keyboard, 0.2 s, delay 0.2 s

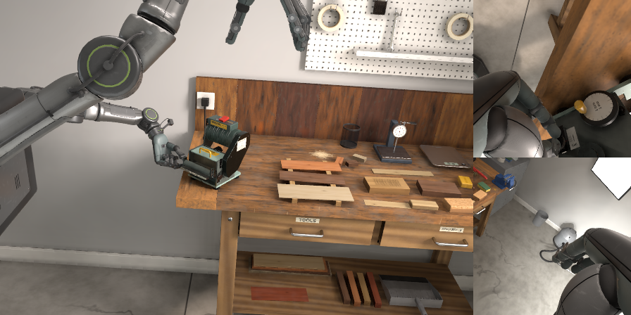R 69 202 951, 0 100 0, 100 0 -3, 114, tips 18 -13 147, 25 124 148, 5 125 149, -15 125 145, -33 123 122. L -153 855 1665, 79 4 -61, 12 -99 9, 0, tips 13 -48 145, 20 -64 147, 8 -53 75, -12 -51 66, -26 -50 61. Camera 1816, 3 44 90, 100 -6 0

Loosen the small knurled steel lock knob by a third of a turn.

-
